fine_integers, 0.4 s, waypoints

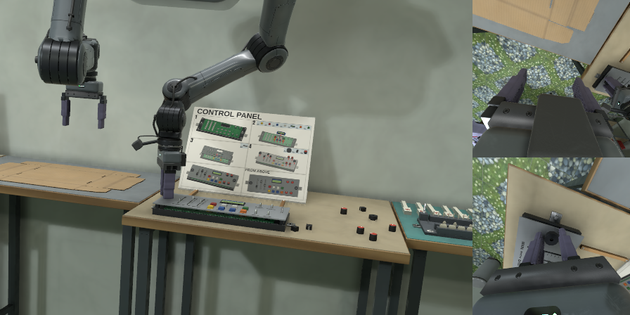R 180 29 49, 1 0 -100, 92 38 1, 32. L 253 300 215, 0 0 -100, 0 -100 0, 94. Base. Camera -1247 -235 401, 99 5 -16, 7 -99 8
18026,2881,4911,17447,26031,49,3171,25302,29970,21548,-31409,-1,-2,9400,0,0,0

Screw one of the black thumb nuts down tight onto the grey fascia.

18022,2889,4912,15055,27532,-83,0,25280,29961,21542,-31416,-2,2,9400,1,4,-3
